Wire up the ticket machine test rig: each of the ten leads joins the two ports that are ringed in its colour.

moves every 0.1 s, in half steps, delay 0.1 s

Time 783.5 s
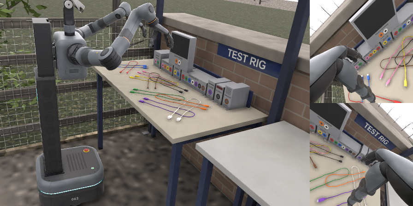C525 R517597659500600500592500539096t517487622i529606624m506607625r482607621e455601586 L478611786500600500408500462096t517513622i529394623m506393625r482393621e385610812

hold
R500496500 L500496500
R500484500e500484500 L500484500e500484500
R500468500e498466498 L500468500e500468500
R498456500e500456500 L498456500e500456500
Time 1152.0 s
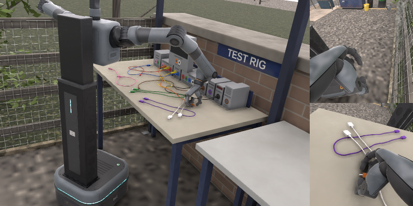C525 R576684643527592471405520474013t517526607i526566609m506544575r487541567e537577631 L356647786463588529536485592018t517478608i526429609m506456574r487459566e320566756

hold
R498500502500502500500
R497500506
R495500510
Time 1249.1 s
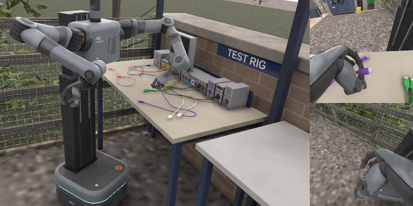C525 R415647539479588457427515566019t517522608i526571609m506544575r487540566e369567550 L519663660474589538571491570003t516468607i525442609m506455564r486457556e528581730

L570488508500550500500t504478488i498521485
L570492508500550500500
L571496510500548500500t505478488
L573498510502548500500e510498443
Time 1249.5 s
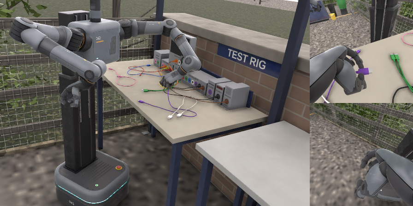C525 R415647539479588457427515566019t517522608i526571609m506544575r487540566e369567550 L536660662489589544592492539003t516468608i525442610m506455564r486457556e531582718

L573498510502548500500
L573500510500550498500
L573504512500550498500
L573504512500548500500
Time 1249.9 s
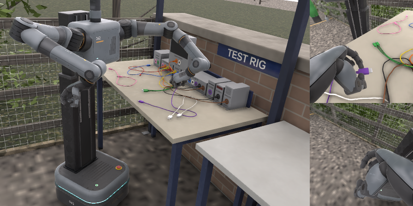C525 R415647539479588457427515566019t517522608i526571609m506544575r487540566e369567550 L552660665505589545600492503003t516468608i525442610m506455564r486457556e533583706

L573506514500548500500
L573510516502550498500
L573512514502550498500
L573516514500550498500
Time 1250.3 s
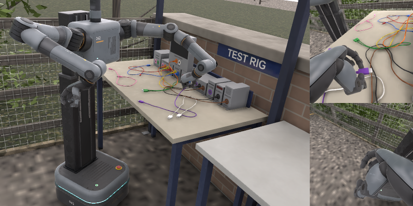C525 R415647539479588457427515566019t517522608i526571609m506544575r487540566e369567550 L569662668520589540594493467003t516468608i525442610m506455564r486457556e533585697

L571520514500550500500
L568526518500550500500
L567530517500546498500
L557536516500538498500
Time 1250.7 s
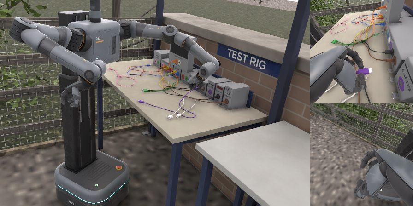C525 R415647539479588457427515566019t517522608i526571609m506544575r487540566e369567550 L582666670531590531579494440003t516468608i525442610m506455564r486457556e532587693

L543540515500528498500
L529536513500516498500
L517528508
L508516505500502498500t504480489i498519486
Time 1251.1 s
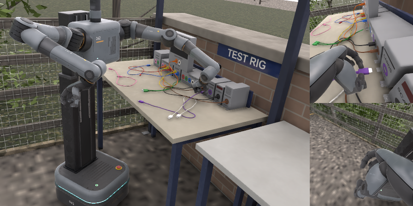C525 R415647539479588457427515566019t517522608i526571609m506544575r487540566e369567550 L591674673536590526568494427003t516468608i525442610m506455564r486457556e531593689

Lt504484492i499516490m500499499r500500499
Lt503488495i499512493m500499498
Lt503490495i499510493m500500499
L502500500i499510494
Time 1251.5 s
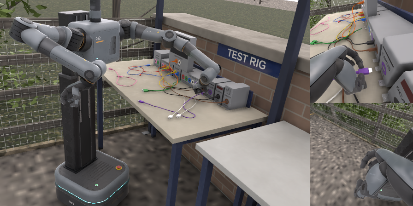C525 R415647539479588457427515566019t517522608i526571609m506544575r487540566e369567550 L591675673537589526568494427004t517468608i525442610m506454562r486457556e531593689

L510500505
L515500510
L517500512t502491496i499509494m500500501r500500501
L515500512498500500500
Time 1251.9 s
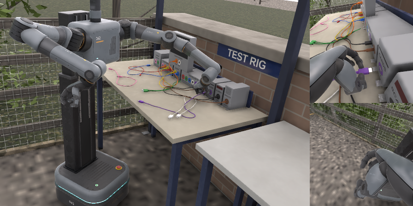C525 R415647539479588457427515566019t517522608i526571609m506544575r487540566e369567550 L594675675537589526568494427004t517469607i525442609m506455562r486457556e531595688

L515500510
L513500509i499509495
L509502507
L508504505
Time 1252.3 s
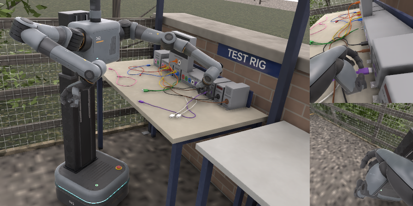C525 R415647539479588457427515566019t517522608i526571609m506544575r487540566e369567550 L597675677537590525568493427004t517469607i525442609m506455563r486457556e530596688

L506504505
L503504506
L504502504
hold
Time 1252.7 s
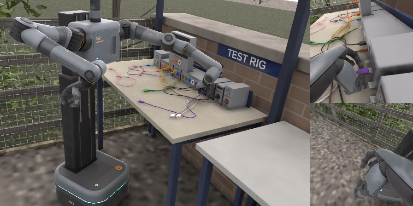C525 R415647539479588457427515566019t517522608i526571609m506544575r487540566e369567550 L598676678537590525568493427004t517469607i525442609m506455563r486457556e530598687

L504494500t502490496i499510494
L504492498t502488495i499512493
L504492496t503486494i499513492
L504492498t503484492i499515490
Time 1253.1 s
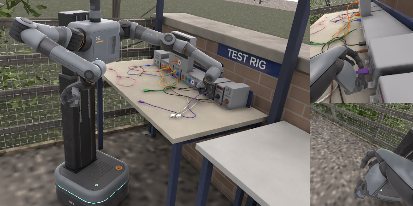C525 R414647539479588457427515566019t517522608i526571609m506544575r487540566e369567550 L598675677537590525568493427004t517469607i525442609m506455563r486457556e530598687

L502496500498500498500t503486494i499513492
L502498504494500497500t503485492i499515490
L502502504490500497500t504483492i499517489
L502504504492500495500t504485493i499515490
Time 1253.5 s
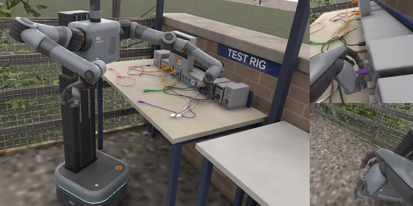C525 R415647539479588457427515566019t517522608i526571609m506544575r487540566e369567550 L599675678538590523568490427003t516468607i525442609m506455563r486457556e530596688

L504506504502500500500t504483492i499517489
L504508504511500507500t505481490i499518487
L506508505517500508500
L506502503513500507500
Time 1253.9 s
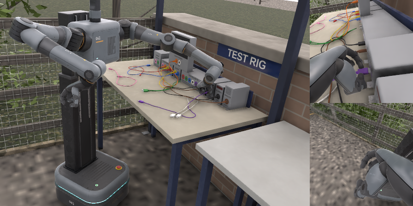C525 R414647539479588457427515566019t517522608i526571609m506544575r487540566e369567550 L599676678536589527568495427003t516468607i525442609m506455563r486457556e528602683

L506500503502500502500
L504498504492500495500
L502496504492500495500
hold
